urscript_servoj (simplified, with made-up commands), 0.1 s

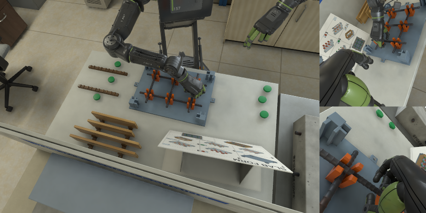R joints 77 31 -86 95 76 -51 -5, 507 -13 37, 9 -4 -100, 37 93 0, 12, tips 17 28 106, 17 67 108, 7 43 74, -10 40 66, -21 39 59. L joints 79 67 -45 110 108 -88 -14, 406 255 264, 0 0 -100, -49 87 0, 96, tips 16 10 124, 22 -103 125, 5 -99 126, -10 -40 66, -22 -39 59. Torso joints 349. Base. Camera 995 -144 916, -45 -5 -89, 8 99 -9
right: servoj([1.3464, 0.5353, -1.4997, 1.6533, 1.3328, -0.8903, -0.0907])
right: rq_move(223)
right: set_thumb([0.017, 0.028, 0.106])
right: set_index([0.017, 0.067, 0.108])
right: set_middle([0.007, 0.043, 0.074])
right: set_ring([-0.010, 0.040, 0.066])
right: set_little([-0.021, 0.039, 0.059])
left: servoj([1.3707, 1.1637, -0.7782, 1.9204, 1.8871, -1.5432, -0.2461])
left: rq_move(0)
left: set_thumb([0.016, 0.010, 0.124])
left: set_index([0.022, -0.103, 0.125])
left: set_middle([0.005, -0.099, 0.126])
left: set_ring([-0.010, -0.040, 0.066])
left: set_little([-0.022, -0.039, 0.059])
set_torso([0.349])
set_base([0.000, 0.000, 0.0000])

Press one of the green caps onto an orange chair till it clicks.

right: set_index([0.017, 0.066, 0.108])
right: set_ring([-0.010, 0.040, 0.065])
right: set_little([-0.021, 0.039, 0.060])
left: set_thumb([0.015, 0.012, 0.123])
left: set_index([0.023, -0.106, 0.124])
left: set_middle([0.006, -0.106, 0.125])
left: set_ring([-0.010, -0.041, 0.065])
left: set_little([-0.021, -0.039, 0.060])
